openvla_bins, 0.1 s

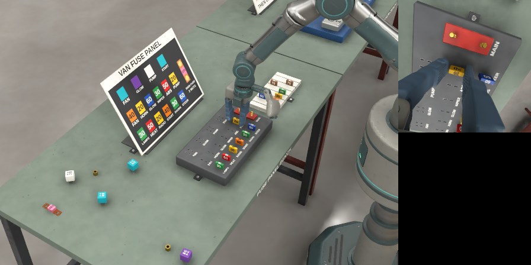R 152 -40 1965, -1 74 67, 85 36 -39, 34. Base. Camera 1346, 0 -74 -67

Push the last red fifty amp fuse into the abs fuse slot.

129 122 122 128 128 128 121 128 128 128
